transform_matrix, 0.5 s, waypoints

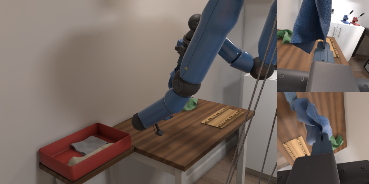R 483 -84 317, 41 -1 -91, 91 -1 41, 3. L 464 -20 159, -5 -100 4, -100 5 0, 2. Base. Camera -375 1067 702, 66 -67 -33, -72 -69 -5
right matrix: 0.016 0.913 0.407 0.483 1.000 -0.013 -0.010 -0.084 -0.004 0.407 -0.913 0.317; gripper: 0.003
left matrix: 0.002 -0.999 -0.051 0.464 0.038 0.051 -0.998 -0.020 0.999 0.000 0.039 0.159; gripper: 0.002
base: 0.000 0.000 0.000

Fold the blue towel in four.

right matrix: 0.016 0.920 0.391 0.482 0.999 -0.032 0.033 -0.089 0.042 0.390 -0.920 0.314; gripper: 0.000
left matrix: -0.038 -0.998 -0.042 0.466 -0.086 0.045 -0.995 -0.012 0.996 -0.034 -0.087 0.171; gripper: 0.003
